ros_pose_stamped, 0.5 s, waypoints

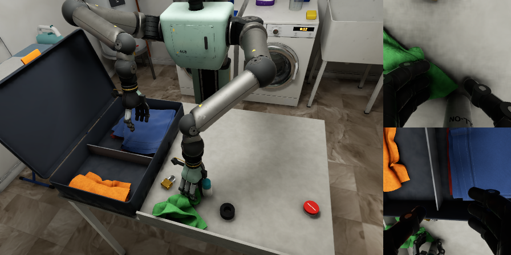R 521 -138 204, 19 0 -98, -98 1 -19, 56, tips 0 -38 145, 23 36 147, 0 36 147, -23 36 146. L 654 137 23, 12 -3 -99, -95 28 -12, 45, tips 0 32 144, 23 -31 146, 0 -31 146, -23 -30 146. Base. Camera 1105 363 853, -65 -29 -70, -31 94 -10
right_pose: {position: {x: 0.5212, y: -0.1376, z: 0.2045}, orientation: {x: -0.700, y: 0.708, z: -0.069, w: 0.069}}
right_gripper: {position: 0.0558}
right_thumb: {thumb_x: 0.0000, thumb_y: -0.0376, thumb_z: 0.1450}
right_index: {index_x: 0.0230, index_y: 0.0362, index_z: 0.1465}
right_middle: {middle_x: 0.0000, middle_y: 0.0359, middle_z: 0.1465}
right_ring: {ring_x: -0.0230, ring_y: 0.0362, ring_z: 0.1465}
left_pose: {position: {x: 0.6543, y: 0.1370, z: 0.0229}, orientation: {x: -0.600, y: 0.797, z: -0.046, w: 0.039}}
left_gripper: {position: 0.0454}
left_thumb: {thumb_x: 0.0000, thumb_y: 0.0317, thumb_z: 0.1444}
left_index: {index_x: 0.0230, index_y: -0.0308, index_z: 0.1462}
left_middle: {middle_x: 0.0000, middle_y: -0.0314, middle_z: 0.1463}
left_ring: {ring_x: -0.0230, ring_y: -0.0305, ring_z: 0.1463}
base: {forward: 0.0000, left: 0.0000, turn_left: 0.000}

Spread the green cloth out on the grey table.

right_pose: {position: {x: 0.5220, y: -0.1383, z: 0.2042}, orientation: {x: -0.700, y: 0.707, z: -0.069, w: 0.068}}
right_gripper: {position: 0.0568}
right_thumb: {thumb_x: 0.0000, thumb_y: -0.0372, thumb_z: 0.1450}
right_index: {index_x: 0.0230, index_y: 0.0359, index_z: 0.1463}
right_middle: {middle_x: 0.0000, middle_y: 0.0369, middle_z: 0.1467}
right_ring: {ring_x: -0.0230, ring_y: 0.0371, ring_z: 0.1466}
left_pose: {position: {x: 0.6593, y: 0.1344, z: 0.0209}, orientation: {x: -0.601, y: 0.797, z: -0.044, w: 0.037}}
left_gripper: {position: 0.0360}
left_thumb: {thumb_x: 0.0000, thumb_y: 0.0277, thumb_z: 0.1444}
left_index: {index_x: 0.0230, index_y: -0.0255, index_z: 0.1462}
left_middle: {middle_x: 0.0000, middle_y: -0.0264, middle_z: 0.1463}
left_ring: {ring_x: -0.0230, ring_y: -0.0251, ring_z: 0.1462}
base: {forward: 0.0000, left: 0.0003, turn_left: 0.000}
